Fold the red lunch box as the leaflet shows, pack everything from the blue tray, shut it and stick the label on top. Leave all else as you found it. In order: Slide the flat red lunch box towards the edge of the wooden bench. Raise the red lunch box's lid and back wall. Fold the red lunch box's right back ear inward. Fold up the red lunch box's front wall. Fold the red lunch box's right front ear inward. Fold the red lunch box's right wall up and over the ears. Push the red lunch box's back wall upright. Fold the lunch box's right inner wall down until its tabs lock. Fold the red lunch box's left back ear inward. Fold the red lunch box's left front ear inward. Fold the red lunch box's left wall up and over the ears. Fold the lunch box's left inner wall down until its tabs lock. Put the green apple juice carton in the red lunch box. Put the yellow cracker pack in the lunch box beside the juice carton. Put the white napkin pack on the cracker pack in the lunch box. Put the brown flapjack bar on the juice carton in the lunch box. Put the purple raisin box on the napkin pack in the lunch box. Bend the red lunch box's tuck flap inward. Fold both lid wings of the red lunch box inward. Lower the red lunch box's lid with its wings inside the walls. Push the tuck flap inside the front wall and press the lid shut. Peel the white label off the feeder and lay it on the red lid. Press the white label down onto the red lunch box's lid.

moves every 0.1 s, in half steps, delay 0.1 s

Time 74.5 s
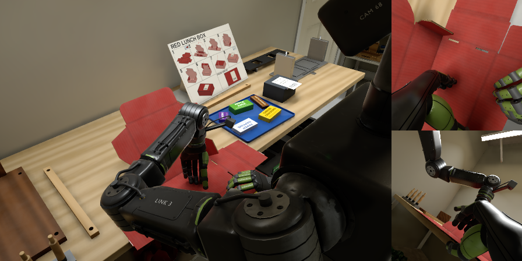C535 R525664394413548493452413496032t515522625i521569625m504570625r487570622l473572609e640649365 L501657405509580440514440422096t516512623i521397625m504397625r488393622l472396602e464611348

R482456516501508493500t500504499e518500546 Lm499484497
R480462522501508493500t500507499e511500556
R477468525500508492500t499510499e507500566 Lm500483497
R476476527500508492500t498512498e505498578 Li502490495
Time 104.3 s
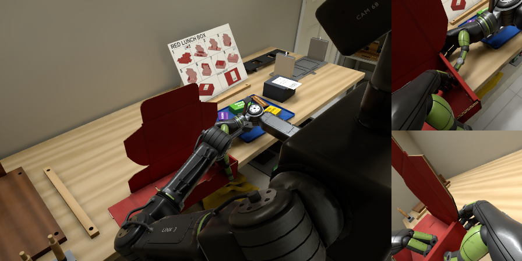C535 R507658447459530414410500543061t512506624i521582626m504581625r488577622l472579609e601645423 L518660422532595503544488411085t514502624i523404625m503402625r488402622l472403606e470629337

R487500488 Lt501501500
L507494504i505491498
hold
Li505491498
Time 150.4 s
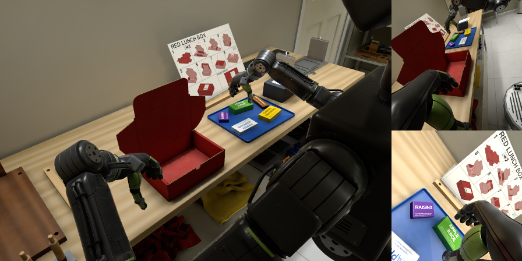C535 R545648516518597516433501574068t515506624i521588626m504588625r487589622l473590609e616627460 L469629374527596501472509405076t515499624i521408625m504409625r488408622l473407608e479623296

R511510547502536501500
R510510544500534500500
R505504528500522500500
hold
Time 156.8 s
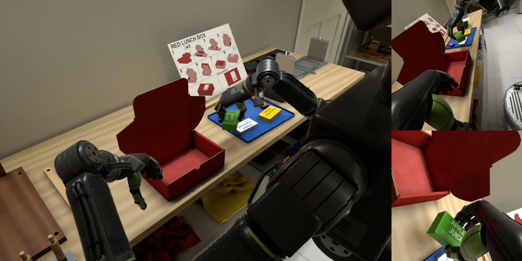C535 R526640462504597524401500516045t515516624i521576625m504577626r488575622l473572609e609634453 L469629373527596501472509405076t515499624i521408625m504409625r488408622l473407608e479623296

R444496435500462500500
R437498440500462500500
R433500443500464500500
R431498443499464502500
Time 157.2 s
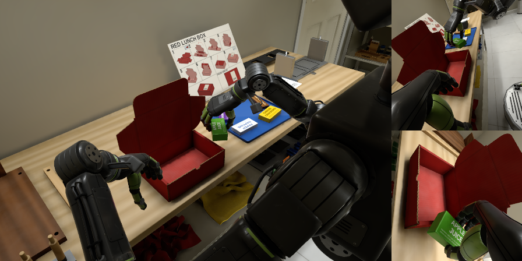C535 R515639449498597525400500490045t515516624i520576625m504576626r488575622l473572609e601633452 L469629373527596501472509405076t515499624i521408625m504409625r488408622l473407608e479623296

R431498443499462502500
R430498445499462502500e446466502
R430500445500464500500e444460501
R429500447500464500500
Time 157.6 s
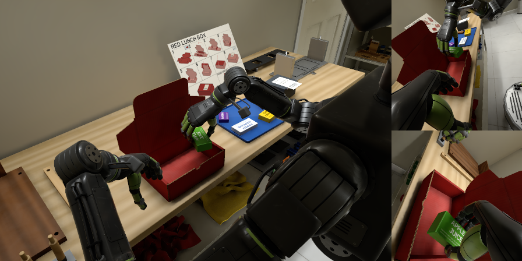C535 R496640435491597523408500460045t515516624i520576625m504576626r488575622l473572609e585626450 L469629373527596501472509405076t515499624i521408625m504409625r488408622l473407608e479623296

R430502445499464502500
R439516453499468502500
R453532465499476502500
R473550483499486502500
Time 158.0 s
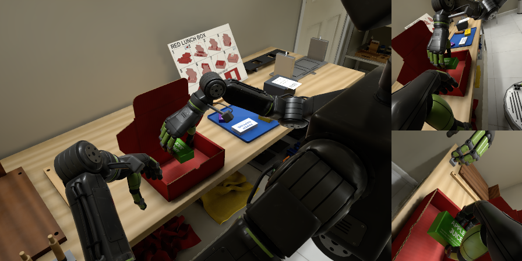C535 R481643424486597519422501438045t515516624i520576625m504576626r488575622l473572609e574622444 L469629373527596501472509405076t515499624i521408625m504409625r488408622l473407608e479623296

R489560499
R499564506
R500560504t499518496
R501544503
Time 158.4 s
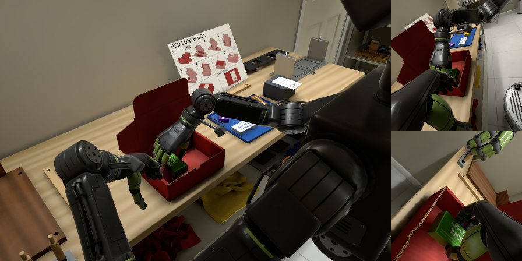C535 R478655423485597518424500435045t515516624i520576625m504576626r488575622l473572609e574626442 L469629374527596500472509405076t515499624i521408625m504409625r488408622l473407608e479623296

R502526501
R503518499
R503514499
R502506501
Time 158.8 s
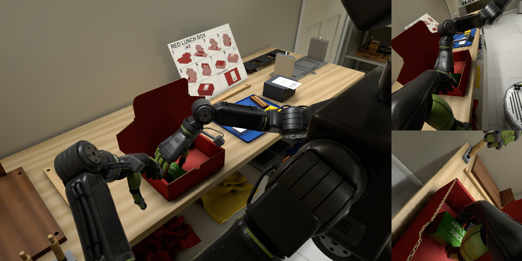C535 R478663423484597518424500435045t514516624i520576625m504577626r488575622l473572609e576629440 L469629373527596501472509405076t515499624i521408625m504409625r488408622l473407608e479623296

R504502502
hold
hold
Rt500509499i500495499m500497499r500499500
Rt500501500i500500501m500500501r500500501
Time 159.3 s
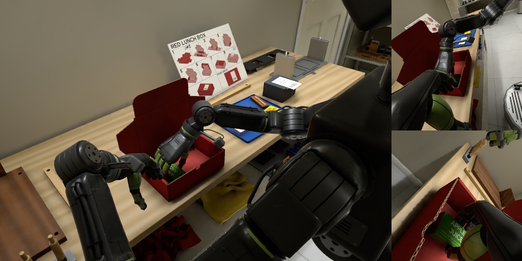C535 R478663423484597518424500435045t514516624i520576625m504576625r488575622l473572609e576629440 L469629373527596501472509405076t515499624i521408625m504409625r488408622l473407608e479623296

Rt500498500i500502500m500502500r500502500l500502500
Rt500496500i500504500m500505500r500505500l500505500
Rt500492500i500509499m500509499r500511499l500515500
R503500499t500494500i500508500r500511499l500511500
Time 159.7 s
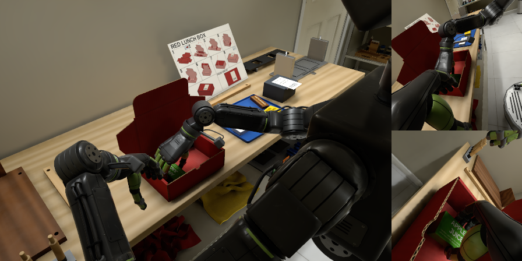C535 R478664424484597518424500435050t514513624i520578625m504579626r488577622l473574609e576629440 L469629373527596501472509405076t515499624i521408625m504409625r488408622l473407608e479623296

Ri500505500m500504500r500506500l500507500
Rt501500500r500501500l500503500
hold
Rr500499500
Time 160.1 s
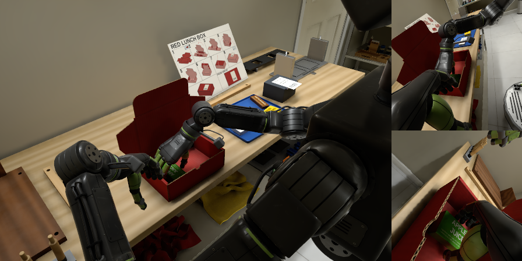C535 R478664424484597518424500435063t515508624i521586625m504586625r488587622l473587610e576629440 L469629373527596501472509405076t515499624i521408625m504409625r488408622l473407608e479623296

R503484499
R503462499
R503460499
R504478502
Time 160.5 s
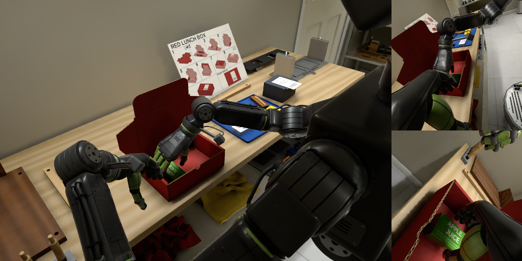C535 R478659423484597518424500435063t515508624i521586625m504586625r488586622l473588610e575628440 L469629373527596501472509405076t515499624i521408625m504409625r488408622l473407608e479623296

hold
R502498501
hold
R504474497t500493500i500507500m500507500r500507500l499507498
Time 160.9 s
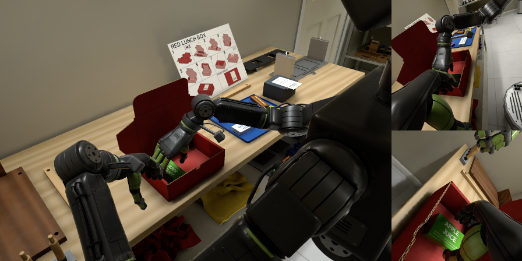C535 R478658424484597518424500435063t515508624i521586625m504586625r488586622l473588610e575627441 L469629373527596501472509405076t515499624i521408625m504409625r488408622l473407608e479623296

R507430495
R521410503500504500500t500494500
R542424519500512500500
R563450539500520500500
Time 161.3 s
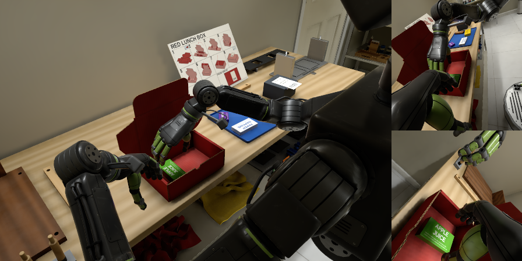C535 R482643425485597519421500438076t515501624i521592625m504592625r488593622l472594607e576623445 L469629373527596501472509405076t515499624i521408625m504409625r488408622l473407608e479623296

R577476554500528500500
R583492560500532500500
R585496561500532500500
R584496563498532499500
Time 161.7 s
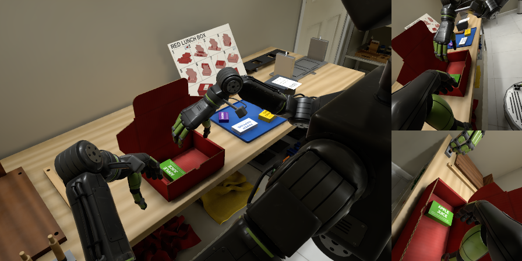C535 R500640438489597522409499458077t515501624i521593625m504592625r488593622l472594607e591627453 L469629374527596501472509405076t515499624i521408625m504409625r488408622l473407608e479623296

R584498563499532497500
R583498562501530498500
R584496563500530500500
R583498564500532500500
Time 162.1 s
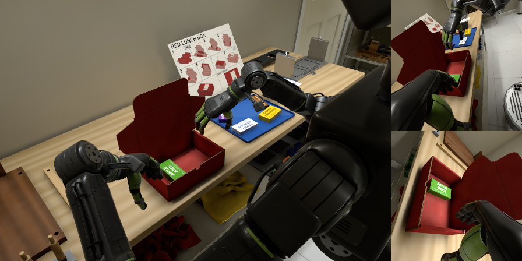C535 R515639450494597524403499477077t515501624i521593625m504592625r488593622l472594607e603629456 L469629373527596501472509405076t515499624i521408625m504409625r488408622l473407608e479623296

R581502565501532498500
R577506568501532498500
R573510570498532499500
R571514574498532499500
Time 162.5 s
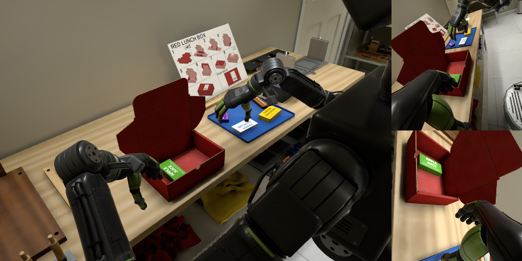C535 R535641467501597524400500505077t515501624i521593625m504592625r488593622l472594607e624629459 L469629373527596501472509405076t515499624i521408625m504409625r488408622l473407608e479623296

R573516575500532500500
R570516575502532501500
R569516574500532500500
R569516574500532500500e551494490
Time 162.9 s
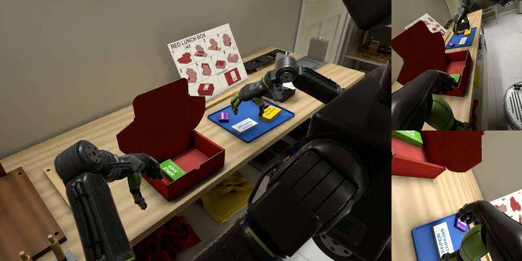C535 R550645483506597523404500529077t515501624i521593625m504592625r488593622l472594607e639627458 L469629374527596501472509405076t515499624i521408625m504409625r488408622l473407608e479623296

R570516575500532500500
R570516575501532498500
R570516575501532498500
R569516574500532500500
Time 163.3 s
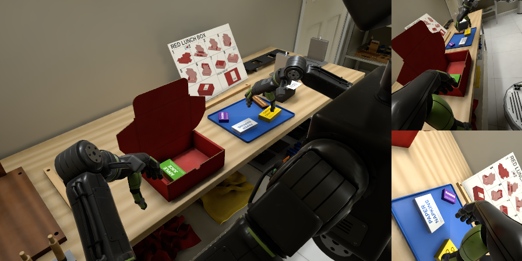C535 R563648498512597521412500548077t515501624i521593625m504592625r488593622l472594607e647625456 L469629374527596501472509405076t515499624i521408625m504409625r488408622l473407608e479623296

R569516574502532501500
R553512557502524501500
R527506526
hold
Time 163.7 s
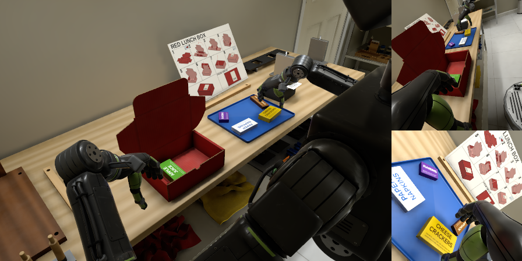C535 R576652512515597518424500565077t515501624i521593625m504592625r488593622l472594607e653623455 L469629374527596500472509405076t515499624i521408625m504409625r488408622l473407608e479623296

hold
hold
hold
hold
hold
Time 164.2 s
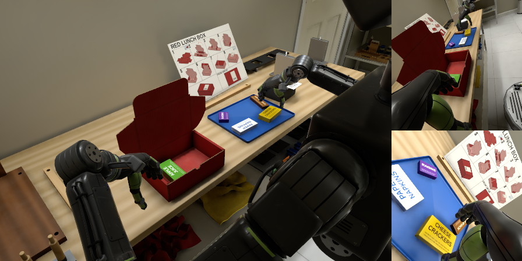C535 R576652511515597519424500564077t515501624i521593625m504592625r488593622l472594607e653623455 L469629374527596500472509405076t515499624i521408625m504409625r488408622l473407608e479623296

hold
R500524496500504500500t500499500i500501500m500501500r500501500l500501500
R498548495
R500550496500504500500m500501500r500501500
R501538498
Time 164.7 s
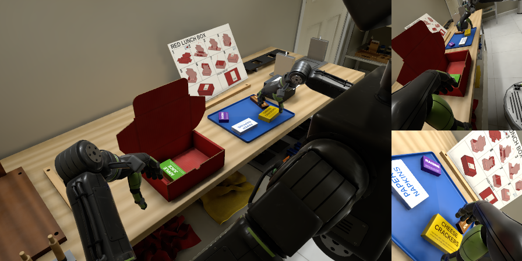C535 R576660511516597518425500566078t515500624i521593625m504593625r487594622l472594607e653626452 L469629374527596500472509405076t515499624i521408625m504409625r488408622l473407608e479623296

R501532498
R503526499
R501514498
R501502498
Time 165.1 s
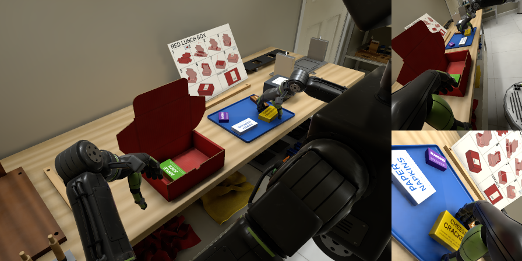C535 R576666511516597518425500567079t515500624i521593625m504593625r487594622l472594608e653628451 L469629374527596500472509405076t515499624i521408625m504409625r488408622l473407608e479623296

hold
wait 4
R502496501
hold
R503498499
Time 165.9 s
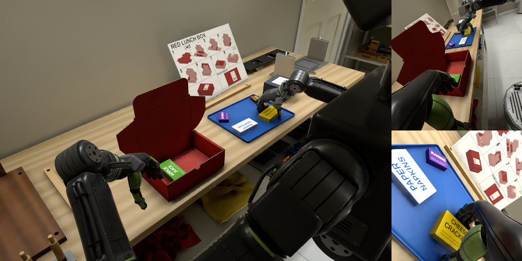C535 R576666511516597518425500567079t515500624i521593625m504593625r487594622l472594608e653628451 L469629374527596500472509405076t515499624i521408625m504409625r488408622l473407608e479623296

hold
Rt500507500i500494500m500494500r500494500l500494502
Rt500513500i500488500m500488500r500488500l500488502
Rt500513500i500488500m500488500r500488500l500487501
Rt500512500i500489500m500488500r500488500l500491499
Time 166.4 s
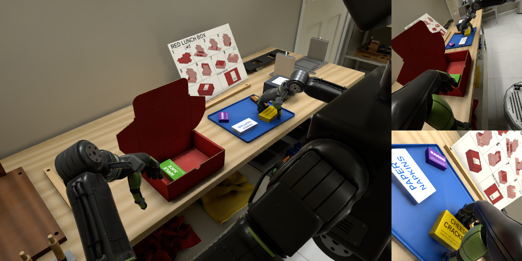C535 R576666511516597518425500567061t515509624i521585625m504585626r487585622l473584610e653628451 L469629374527596500472509405076t515499624i521408625m504409625r488408622l473407608e479623296

Rt500511500i500489500m500489500r500489500l500493499
Rt500501500i500499500m500500499r500496500l500499500
Rt500509499i500498499m500501499r500499500
Rt500517498i500496499m500500499r500499499
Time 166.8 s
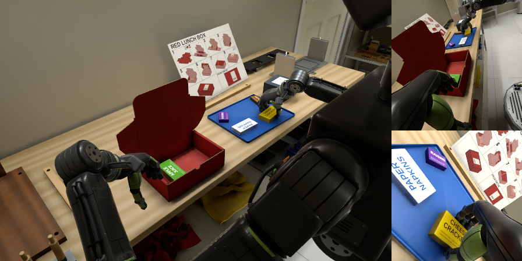C535 R576666511516597518425500567052t515512625i521578626m504578626r487577622l473576609e653628451 L469629374527596500472509405076t515499624i521408625m504409625r488408622l473407608e479623296

Rt500518497i500494499m500497499
Rt500518497i500490499m500493499l500497500
Ri500489499r501498500
hold
hold
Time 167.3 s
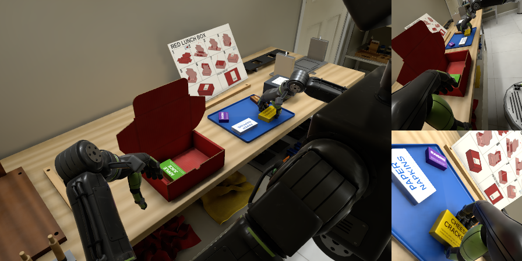C535 R576666511516597518425500567050t516515624i521579625m504579625r487579622l473575609e653628451 L469629374527596500472509405076t515499624i521408625m504409625r488408622l473407608e479623296

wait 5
R501496498
R501486498
R501470498
R501440498
R502418496
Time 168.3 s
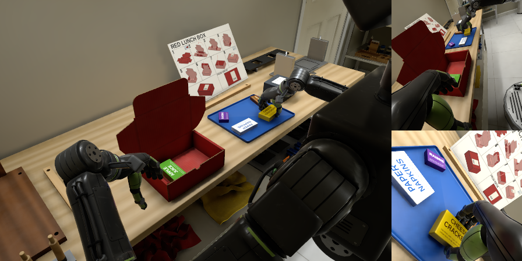C535 R576663511516597518425500567050t516514624i521579625m504579625r488579622l473575609e653627452 L469629374527596500472509405076t515499624i521408625m504409625r488408622l473407608e479623296

R504440497
hold
hold
hold
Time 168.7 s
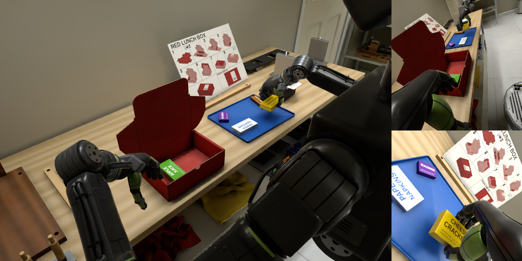C535 R576652511516597518425500567050t516514624i521579625m504579625r488579622l473575609e653623455 L469629374527596500472509405076t515499624i521408625m504409625r488408622l473407608e479623296

hold
hold
R474490469500484500500
R445482438500468500500
R434480425501462498500
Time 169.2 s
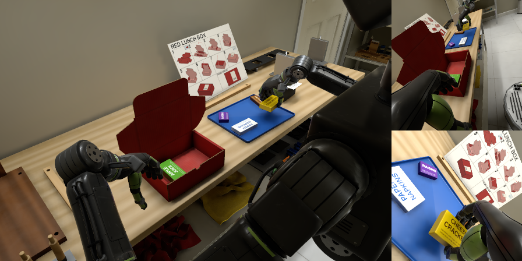C535 R574651509515597519423500563050t516514624i521579625m504579625r488579622l473575609e652623455 L470629374527596500472509405076t515499624i521408625m504409625r488408622l473407608e479623296

R436480426501464498500
R436480426500464500500
R438480427499464502500t499518497
R438480427500462500500
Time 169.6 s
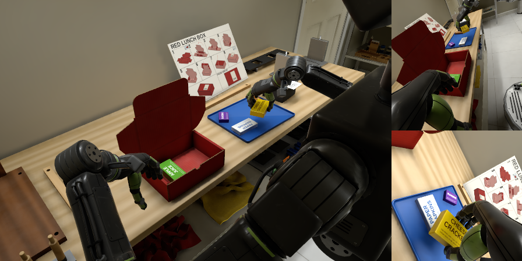C535 R559647493510597523408500539050t516514624i521579625m504579625r488579622l473575609e646625457 L469629374527596500472509405076t515499624i521408625m504409625r488408622l473407608e479623296

R438480429500462500500
R437480428499464502500
R437482428500464500500
R437482428500464500500
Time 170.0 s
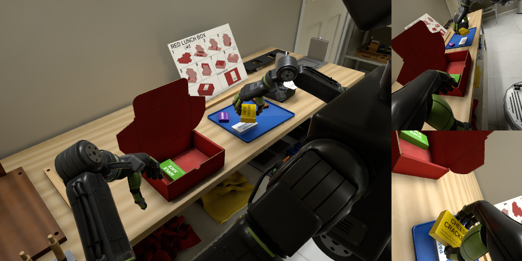C535 R543643475502597524400500509050t515514624i521579625m504579625r488579622l473575609e632627459 L469629374527596500472509405076t515499624i521408625m504409625r488408622l473407608e479623296

R436482430500464500500
R434486434500464500500
R433490435499464502500
R429494438499462502500
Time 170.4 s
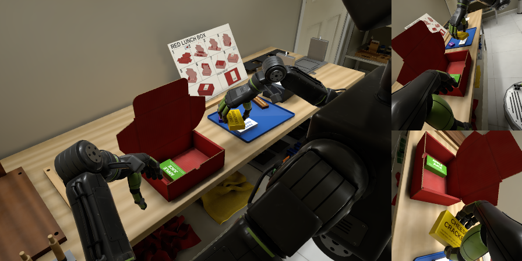C535 R530640462497597525401501485050t515514624i521579625m504579625r488579622l473575609e621627460 L469629374527596500472509405076t515499624i521408625m504409625r488408622l473407608e479623296

R428496440500462500500
R424498442500464500500
R424500444499464502500
R424504444499464502500
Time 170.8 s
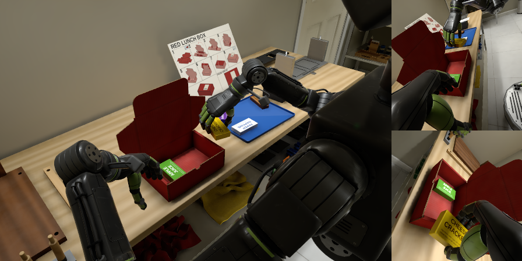C535 R511640447489597522411501454050t515515624i521579625m504579625r488579622l473575609e600626458 L469629373527596500472509405076t515499624i521408625m504409625r488408622l473407608e479623296

R428510449499466502500
R447528464499474502500
R469548481500486500500
R487560495500494500500
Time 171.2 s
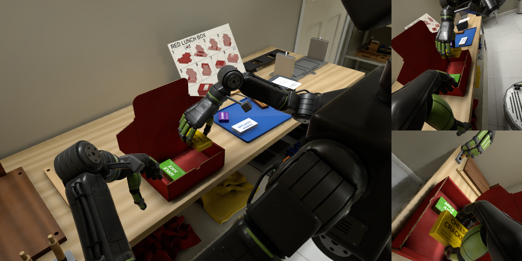C535 R497645438485597519423500436050t515515624i521579625m504579625r488579622l473575609e589626453 L469629373527596501472509405076t515499624i521408625m504409625r488408622l473407608e479623296

R496562503
R500564504
R500560504
R501542503
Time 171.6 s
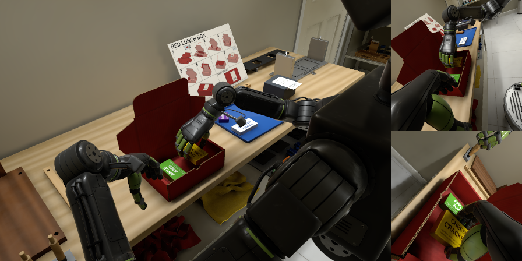C535 R495657438485597518424501435050t515515624i521579625m504579625r488579622l473575609e591629451 L469629374527596501472509405076t515499624i521408625m504409625r488408622l473407608e479623296

R502526501
R503516499
R504514500
hold
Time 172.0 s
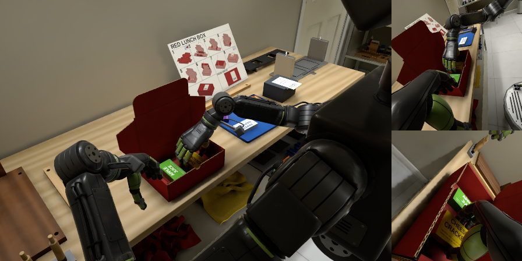C535 R495665438485597518424500435050t515514624i521579625m504579625r488579622l473575609e592632449 L469629373527596501472509405076t515499624i521408625m504409625r488408622l473407608e479623296

R502502501
hold
hold
Rt500513498i500493499m501495499r499498500
Rt500504500i500498500m500498500r500499500
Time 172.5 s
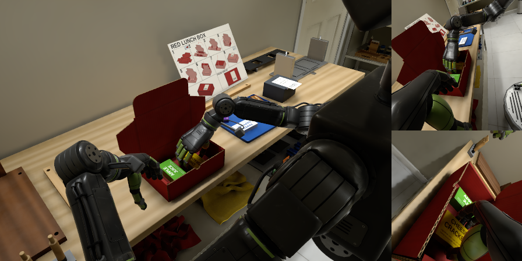C535 R495666438484597518424500435050t515514624i521579625m504579625r487579622l473575609e592632449 L469629373527596501472509405076t515499624i521408625m504409625r488408622l473407608e479623296

Rt500499500i500501500m500501500r500501500l500501500
Rt500497500i500503500m500504500r501504500l500504500
Rt500496500i500505500m500505500r500506500l500506500
Rt500492500i500509500m500508500r500508500l500511500
Rt500494500m500506500
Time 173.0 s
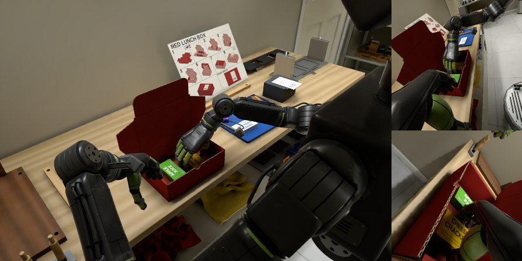C535 R495666438485597518424500435058t515510624i521582625m504583625r488584622l473580609e592632449 L469629374527596501472509405076t515499624i521408625m504409625r488408622l473407608e479623296

Rt500497500i500507500m500503500
Ri500501500
Ri500499500l500501500
R503492499i500498500
R503472499l500502500
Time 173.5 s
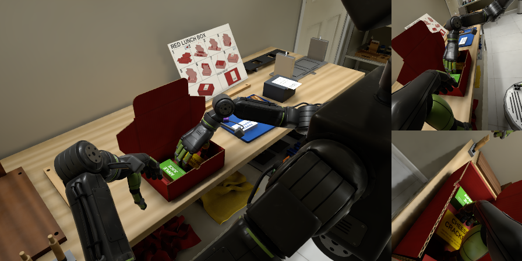C535 R495666438485597518424500435068t515506624i521589625m504588625r488588622l473588609e592632449 L469629373527596501472509405076t515499624i521408625m504409625r488408622l473407608e479623296

R503454499
R503464499
Rl500501500
R504498502
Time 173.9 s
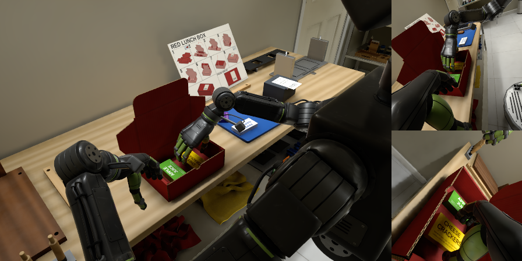C535 R495660438484597518424500435068t515506624i521588625m504588625r488588622l473589609e591630450 L469629373527596501472509405076t515499624i521408625m504409625r488408622l473407608e479623296

hold
hold
hold
R505454496t500495500i500505500m500506500r500506500l500505498
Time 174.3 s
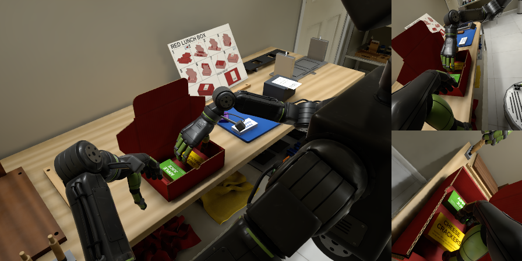C535 R495660438485597518424500435068t515506624i521588625m504588625r488588622l473590609e591630450 L469629373527596501472509405076t515499624i521408625m504409625r488408622l473407608e479623296

R510412494499502502500e486478513
R523404504501510503500
R536426513500520500500
R547456526500528500500
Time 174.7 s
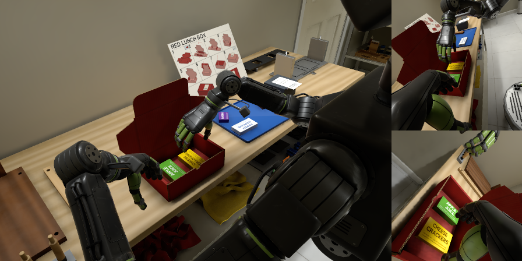C535 R499642439485597520419500441078t515501624i521593625m504593625r488594622l473595607e591626454 L469629373528596501472509405076t515499624i521408625m504409625r488408622l473407608e479623296

R554482534500534500500
R557494538498536499500
R555494537498536499500
R555498537500536500500
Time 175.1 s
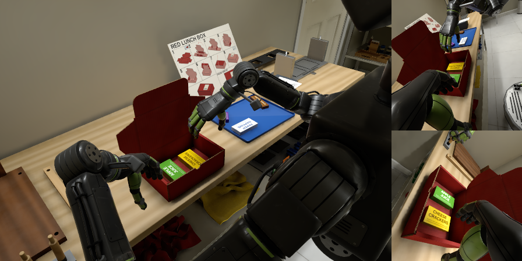C535 R509640446490597522408499461078t515501624i521593625m504593625r488594622l473595607e599627457 L469629374527596501472509405076t515499624i521408625m504409625r488408622l473407608e479623296

R553498536500536500500
R552498538501536498500
R551500540501536498500
R549504543500536500500
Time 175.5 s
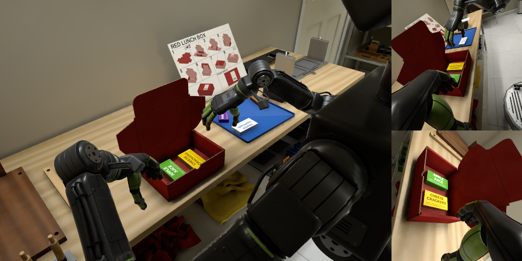C535 R521639455497597524401500488078t515501624i521593625m504593625r488594622l473595607e609629458 L469629373527596501472509405076t515499624i521408625m504409625r488408622l473407608e479623296

R546506546500536500500
R542508548500536500500
R539512549500536500500
R536516550500536500500
